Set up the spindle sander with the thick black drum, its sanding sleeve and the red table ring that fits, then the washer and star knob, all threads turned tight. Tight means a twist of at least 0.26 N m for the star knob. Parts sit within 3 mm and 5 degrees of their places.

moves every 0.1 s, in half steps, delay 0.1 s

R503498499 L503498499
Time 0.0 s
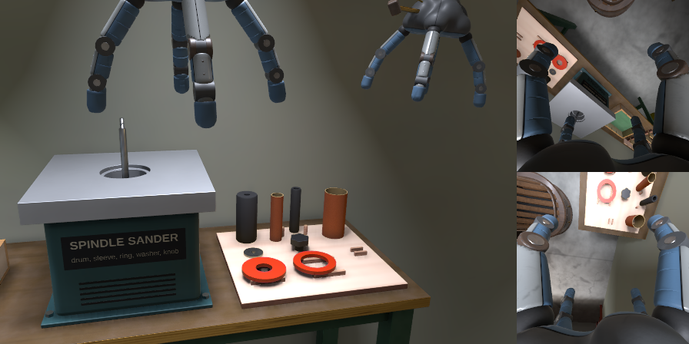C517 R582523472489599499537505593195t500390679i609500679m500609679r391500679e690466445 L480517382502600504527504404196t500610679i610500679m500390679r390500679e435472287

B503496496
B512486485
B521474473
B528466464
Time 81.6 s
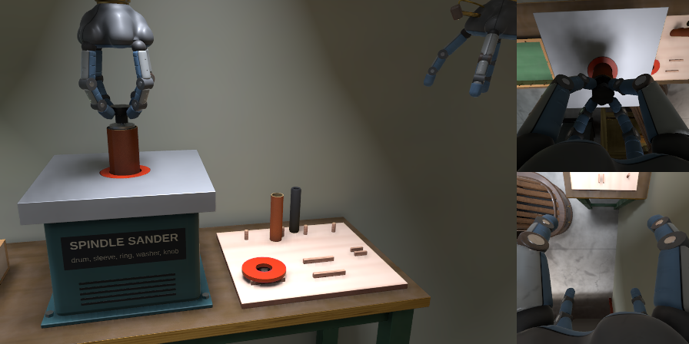C517 R622523493489599500550505586195t500390679i609500679m500609679r391500679e725466450 L437532449501600500562500579036t500528678i530500679m499472678r471500679e449465345

L503496497500594500500i478501489e499486508
L503496499500594500500
L503496499500592500500e499488513
L503496497500592500500
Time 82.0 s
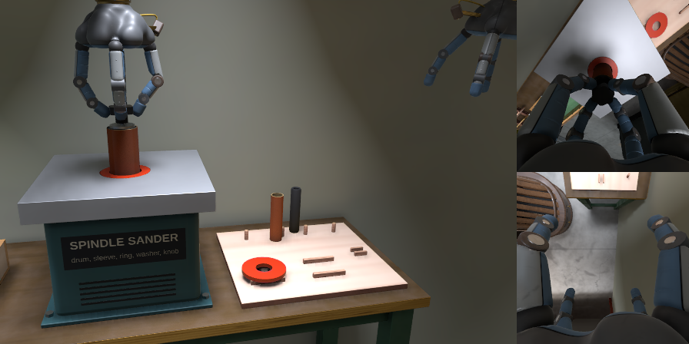C517 R622523493489599500550505586195t500390679i609500679m500609679r391500679e725466450 L437532449500600500598500518036t500528678i529500679m499472678r471500678e448462345

L503496497500594500500e500492506
L503496499500594500500
L503496499500592500500e500488506
L503496497502592501500
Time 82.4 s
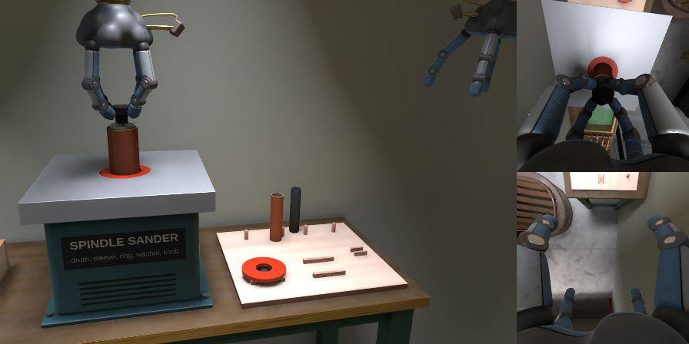C517 R622523493489599500550505586195t500390679i609500679m500609679r391500679e725466450 L437532449500600500586500449036t500528678i529500679m499472678r471500678e448460345

L503496497500594500500e500490506
L503496499500594500500
L503496499500592500500e500492511
L503496499500592500500
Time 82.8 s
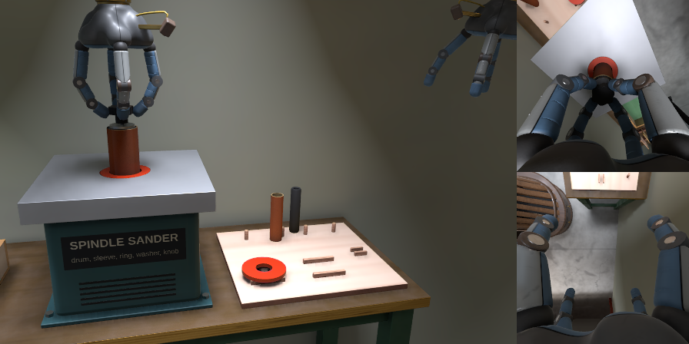C517 R622523493489599500550505586195t500390679i609500679m500609679r391500679e725466450 L437532449500600500531500405036t500528678i529500679m499472678r471500678e448457344

L503496499500592500500e501496509
L503496497500594500500t500487494m503519490r520499490
L503496497500594500500e500492511
L503496499500592500500
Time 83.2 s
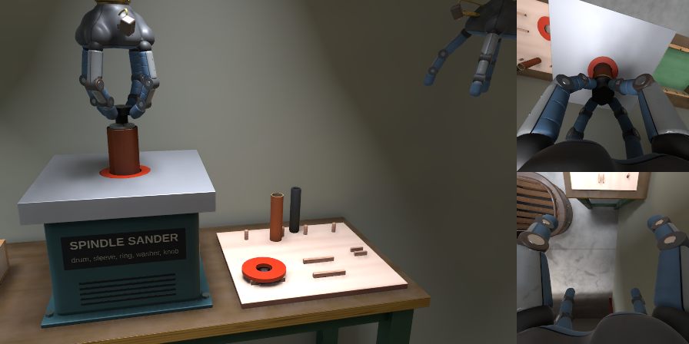C517 R622523493489599500550505586195t500390679i609500679m500609679r391500679e725466450 L437532449500600500461500408036t500528678i529500679m499472678r471500678e447456345

L503496497502592501500e500492506
L503494497502594501500
L503496497500594500500
L503496497500592500500e501496509
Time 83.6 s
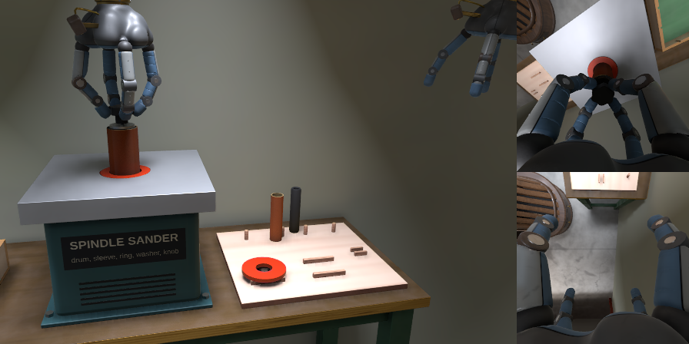C517 R622523493489599500550505586195t500390679i609500679m500609679r391500679e725466450 L437532449500600500410500456036t500528678i529500679m500472678r471500678e447454344

L503496497502592501500
L503496497502594501500e500496511
L503496497500594500500
L503496497500592500500e500492511
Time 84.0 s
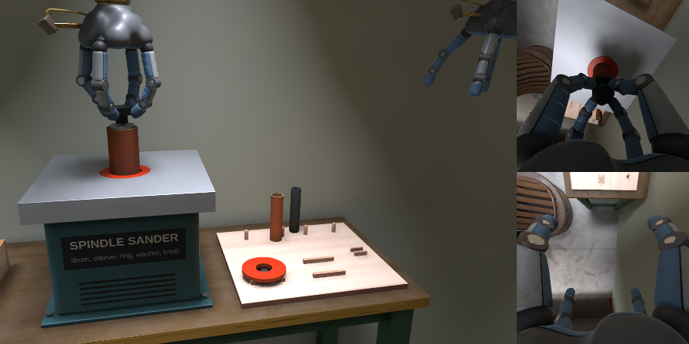C517 R622523493489599500550505586195t500390679i609500679m500609679r391500679e725466450 L437532449500600500404500526036t500528678i529500679m500472678r471500678e447453344

L503496497500592500500
L503496497502592501500
L503496497502592501500e500496511
L503496497500572500500t500493497i489500495m501510495r510500495
